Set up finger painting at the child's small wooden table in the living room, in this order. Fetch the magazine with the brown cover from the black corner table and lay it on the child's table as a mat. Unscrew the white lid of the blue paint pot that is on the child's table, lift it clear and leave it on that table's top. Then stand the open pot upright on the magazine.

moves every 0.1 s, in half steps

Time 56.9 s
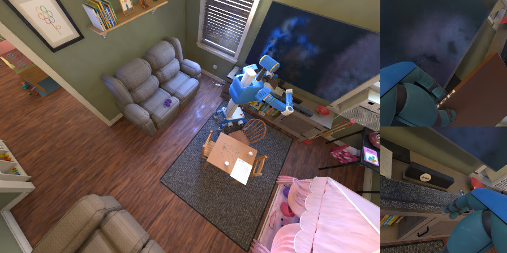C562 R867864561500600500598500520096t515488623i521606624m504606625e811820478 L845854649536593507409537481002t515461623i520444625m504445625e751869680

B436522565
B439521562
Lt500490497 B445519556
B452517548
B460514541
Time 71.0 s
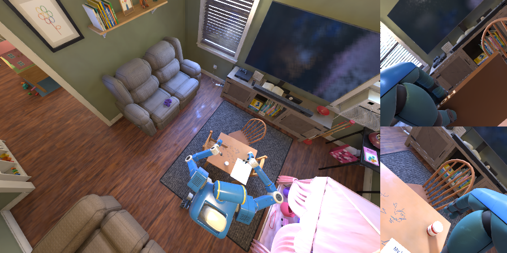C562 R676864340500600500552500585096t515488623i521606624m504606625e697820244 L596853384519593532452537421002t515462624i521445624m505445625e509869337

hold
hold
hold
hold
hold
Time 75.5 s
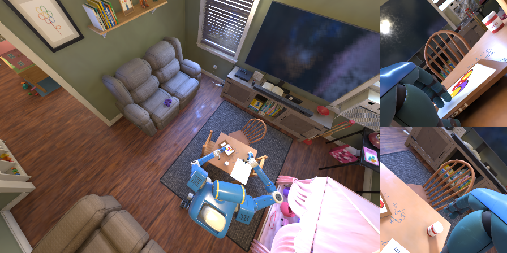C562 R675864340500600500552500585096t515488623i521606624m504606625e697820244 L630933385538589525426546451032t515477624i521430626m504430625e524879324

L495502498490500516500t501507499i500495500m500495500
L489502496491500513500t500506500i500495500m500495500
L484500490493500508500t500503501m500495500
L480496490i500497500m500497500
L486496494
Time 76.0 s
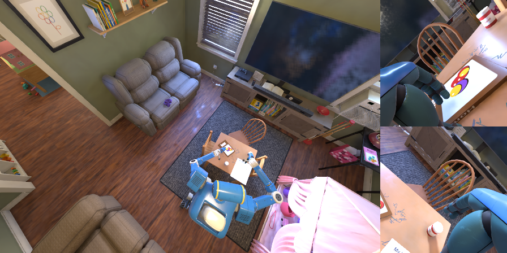C562 R675864340500600500552500585096t515488623i521606624m504606625e697820244 L626932383531593520423537449044t515483624i521425626m504424625e521878327

hold
hold
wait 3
L502506504
L503508505
hold
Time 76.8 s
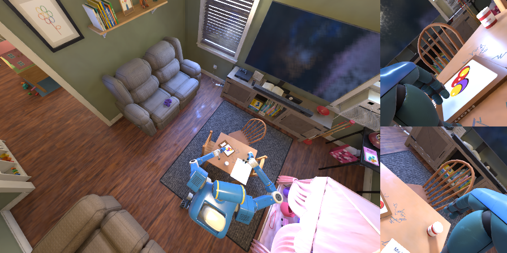C562 R675864340500600500552500585096t515488623i521606624m504606625e697820244 L626932383531593520423537449044t515483625i521424626m504424625e521878327

hold
R497504504500508500500t500501500i500499500m500499500 L498502501499500498500m500499500
R487512502500548500500t500512501i500488501m500488500 L493486495488498493500t500512500i500488500m500487500
R474522502498594501500t500511501i500487501 L487472486475494485500t500517500i500482500m500482500
R466526503498620501500t500507501i500494501m500488500e461510608 L483464479469492482500m500485500
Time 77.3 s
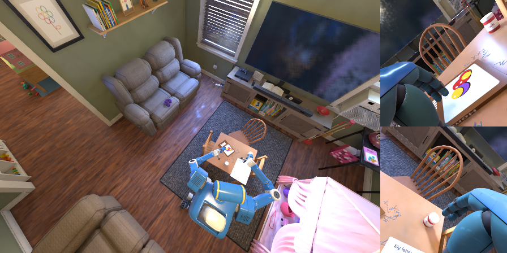C562 R673866340499600500576501565084t515497624i521595625m504597625e695824252 L625928381535593514425537444063t515491625i521414626m504413625e517877328

R464526504499626498500t500505500i500496500m500495500e456468619 L479466475468494480500
R467524501498628496500t500505500m500499500e450442618 L479466470468494480500
R469524500498626496500t500515501i500490500m500498500e446438604 L476472469468494480500
R470524499499626498500t500504500i500499500e444442590 L475476468468492480500t500501500
R471524501499626498500t500498500m500499500e442452577 L475478468468492480500
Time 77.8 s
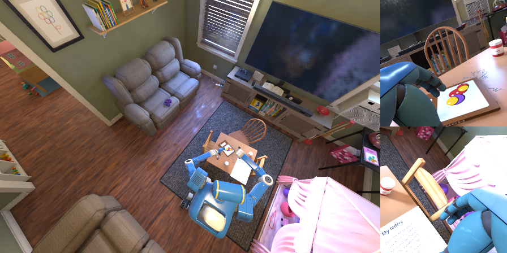C562 R664872340499600500592501460066t515508625i521588626m504592625e682813280 L620919373551586491435531430079t515500625i521406626m504406625e506876326

R469524500497626499500i500504500e446454562 L476480465468494480500
R467526501498624501500e453452550 L475484463468494480500
R467526501500626500500e463452534 L472490460468494480500e467502483
R469524500500626500500e479464517 L474492459469494482500e451494477
R470524501500624500500e505492493 L474496459469492482500
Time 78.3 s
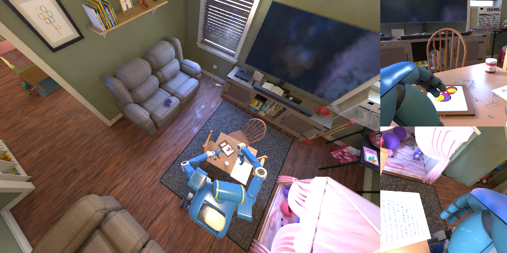C562 R656878339501600500506500400074t515502625i521592626m504592625e669803293 L614914362566570473444520419079t515501625i521406626m504406625e495875321

R470526501501626502500e533510473 L474504455468492480500
R469528500501624502500 L480516454468494480500
R470526499501622502500 L485524456468496480500
R472524498499614503500 L495532467471496481500
R475522499501604502500 L502538477474494484500e502438590
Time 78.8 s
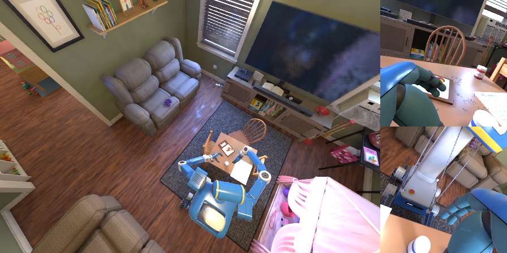C562 R648883339501600500414501448074t515502625i521592626m504592625e680807283 L610916350578548460451506413079t515501625i521406626m504406625e487869324

R474524502501602502500 L498538492480494490500e514442584
R471524501501612502500 Le508466545
R470524497503614501500 L496510502
R470522497503610501500
R470520497503602501500e498414487 L499504503500500500500
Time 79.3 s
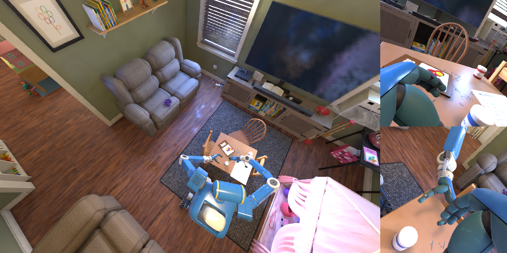C562 R641889338501600499408502540074t515502625i521592626m504592625e690801268 L609920348581541458454500411079t515501625i521406626m504406625e490861336

R470518499502592504500e460380533
R470516499502578504500
R479516502501574502500
R486514503500574500500e358400596
R488516503499580498500e368436580
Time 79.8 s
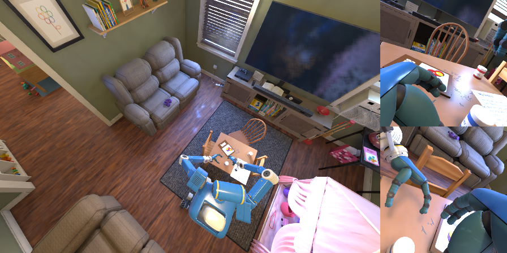C562 R634892338498600500459500591074t515502625i521592626m504592625e668774286 L609920348581541458454500411079t515501625i521406626m504406625e490862336

R487518502499580498500e386468562
R482520500499584498500e386482558
R479522499499588498500e381494553
R475522499499592498500e397506544
R480518496499564498500e441510524
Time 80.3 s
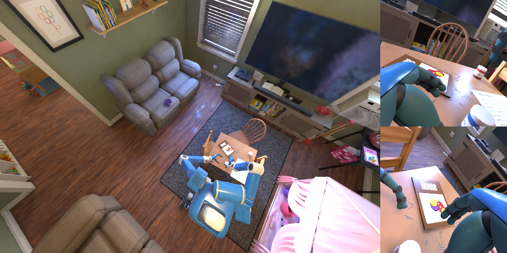C562 R630896338500600500533500594074t515502625i521592626m504592625e641771300 L609920348581541458454500411079t515501625i521406626m504406625e490862336

R490510498499530498500e478504509
R498506501e496498500
Re499496498
hold
hold
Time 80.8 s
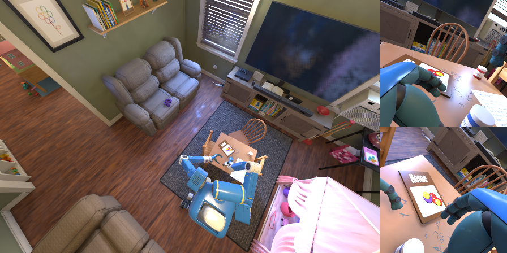C562 R629897337501600500545500589074t515502625i521592626m504592625e639772301 L609920348581541458454500411079t515501625i521406626m504406625e490862336

hold
R500506504
hold
hold
hold
R506540504t500501500m500499500e538538504 L531524490
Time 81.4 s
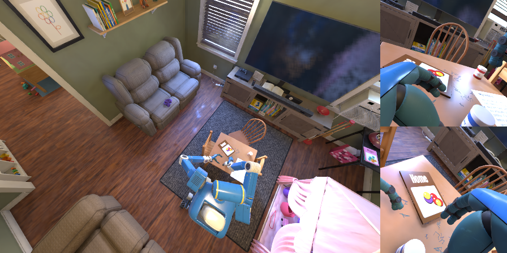C562 R629897338500600500545500589074t515502625i521592626m504592625e639773301 L609920348581541458454500411079t515501625i521406626m504406625e490862336

R512576503499500503500t500506500i500497500m500498500e575584503 L560544477t500495500i500503500m500502500
R519598502t500502500i500499500m500499500e588612497 L579556470t500497500m500503500
R520594504t500509500i500495500m500496500e581612487 L576554474t500496500i500502500m500502500
R510574502t500503500i500499500m500498500e564592485 L560542477t500497500i500503500m500504500e554534478
R503550501t500512500i500493500m500495500e545566483 L540528483t500496500i500502500m500501500e539518483
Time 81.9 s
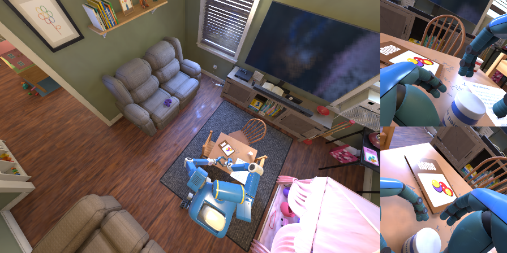C562 R632917338499600499545501589064t515509625i521588626m504588625e657798300 L626931342581541458454500411072t515496625i521409626m504409625e505873331

R501540502t500496500i500500499m500499500e534552483 L531522485t500490500i500506500m500504500e527514482
R501538502i500501500m500501500e528548484 L529522486t500498500i500501500m500501500e521520479
R501526502i500503500m500502500e517530489 L519516493t500493500i500505500m500504500e510514484
Lt500504500i500499500m499500500e499506489
L499506503m499500500
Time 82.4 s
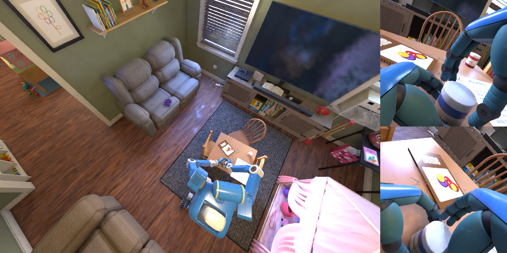C562 R632924338499600500545501589067t515506625i521588626m504588625e663808297 L631934339581541458454500411061t515489625i521414626m504413625e511876329

Lm500499500
hold
Rt500504500i500496500m500495500 Lt500496500i500504500m501505500
Lt500496500m500505500
Ri500496500m500495500 Lm500505500
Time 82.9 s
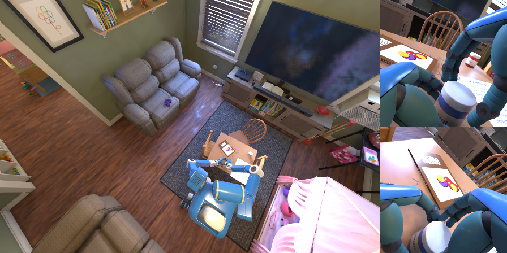C562 R632924338499600500545500589061t515509625i521585626m504584625e663807297 L631934339581541458454500411060t515491625i521416626m504416625e511876329

Rt500503500i500496500m500495500 Lt500496500i500504500m500505500
Rt500503500i500496500m500495500 Li500504500m500505500
Rt500503500i500495500m500495500 Lt500497500i500505500m500505500
Rt500503500i500495500m500495500 Lt500496500i500505500m500505500
Rt500504500i500495500m500495500 Li500505500m500505500
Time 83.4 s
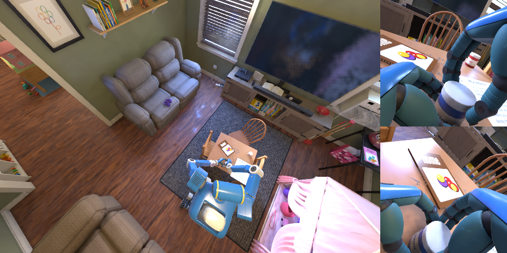C562 R632924338499600500545500589050t515512625i521578626m504577625e663807297 L631933339581541458454500411048t516486625i521422626m504423625e511876329

Rt500504500i500495500m500495500 Lt500496500i500505500m500505500
Rt500504500i500495500m500495500 Lt500496500i500506500m500505500
Rt500505500i500494500m500499500 Lt499500500i500506500m500500499
Rt500508499i500495499m500498499 Li500501500m500501500
Rt502525495i500486497m500493498 Lt501483497i500510498m500506498
Rt503539488i499476493m500487496 Lt503466491i500519494m500511497
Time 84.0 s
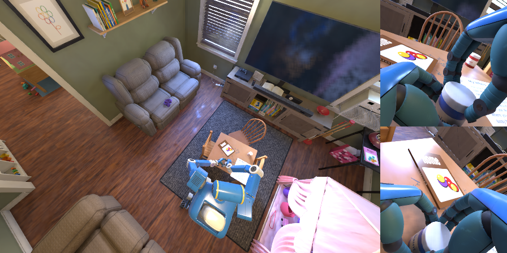C562 R632924338499600500545500589043t515516625i521574626m504574625e663807297 L631933339581541458454500411043t515485625i521427626m504426625e511876329

Rt504542485i499473491m500486495 Lt504456485i499527491m500515495
Rt504543484i499471490m501483494 Li499527491
Rt504542485 Lt504457485i499529490m501517495
Lm501517495
hold
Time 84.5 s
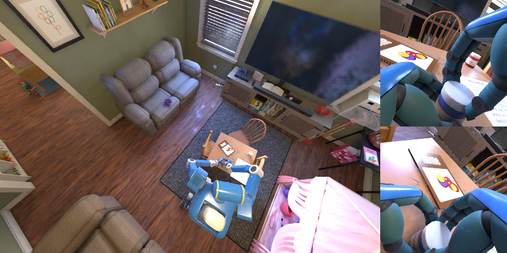C562 R632924338499600500545500589040t515518625i523573625m505573625e663807297 L631934339581541458454500411040t516483625i522428625m505427625e511876329

L501504502
hold
R501504502500496500500
R499506503500482500500e525506483
R499508503500468500500e541514471
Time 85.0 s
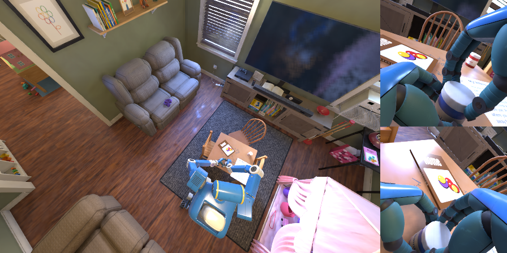C562 R632924338500600500541500591040t516517625i523573625m505572625e664808296 L631934339581541458454500411040t516483625i522428625m505428625e511876328

R500508500500460500500e550516462
R498508501500458500500e548516461
R498508501500456500500t499543484m500486496e536510469
R496508502498456501500 Lt503456484i498526491m500515496
R496508502498456501500t494543484i499471490
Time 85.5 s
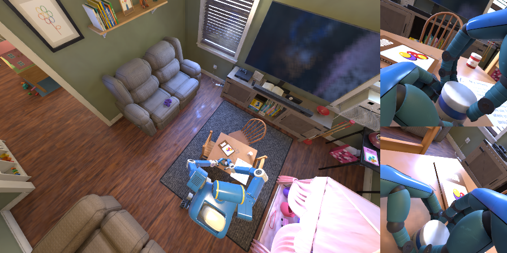C562 R632924338500600500508500600039t525518624i521573625m503570625e673810289 L631934339582541459455501411040t517484625i522429625m504429624e511877327

R496506500501456502500
R496506500501452502500t491543484
R496504500500452500500
R496504500498466501500t491543484m502487495
hold
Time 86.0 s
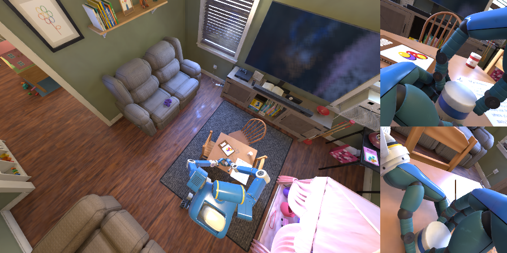C562 R631924338500600499473501596040t514518624i523573625m504573626e676809287 L631934339581541459455500411040t517484625i522429625m504429625e511877327

hold
Rt505542485i497472491m500482494
hold
R502504504500478500500t509541485
R500504504500440500500
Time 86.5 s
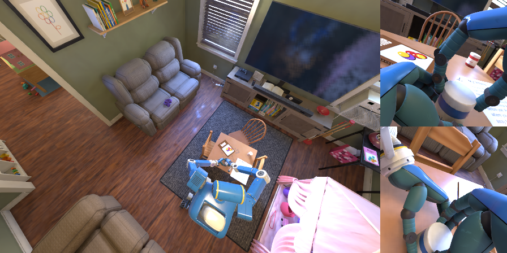C562 R631924338500600499466501594040t509518624i522572625m504574626e677809286 L631934339581541458454500411040t517483625i522429625m504428625e511876328

R500504504500410500500t509542485
R501504502501398502500
R501504502501394502500e511540481
R501504502500394500500
R501504502500394500500
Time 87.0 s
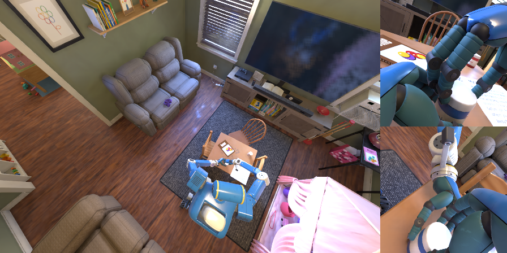C562 R631923338501600500407501536040t513517624i522572625m504572626e678817283 L631934339581541458454500411040t517483625i522429625m504428625e511876328

R501504502500396500500t506543484
R499504503500396500500
R499504503500394500500
R499504503498394501500
R499504503497394499500
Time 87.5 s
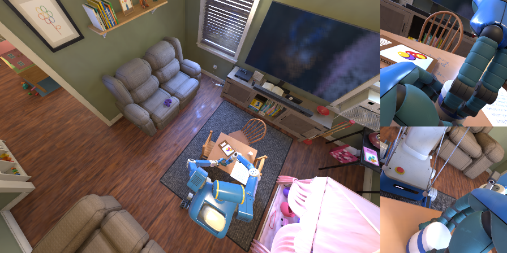C562 R631923337500600500415500447040t515517624i522572625m504572626e663826294 L631934338581541458454500411040t517484625i522429625m504428625e511876328

R499504503499396498500
R499504503500394500500 Lt502456484m501515495
R500504504500394500500
R500504504500394500500
R500504504499396498500
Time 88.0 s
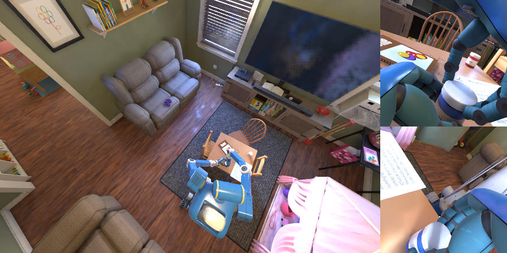C562 R632923337500600501490501400040t515517624i522572625m504572626e646828302 L631934339581541458454500411040t516484625i522429625m505428625e511876328

R502504504499394498500
R502504504500394500500e493460512
R502504504500394500500e512464503
R501504502500396500500e519470502
R502504504500396500500e522470500
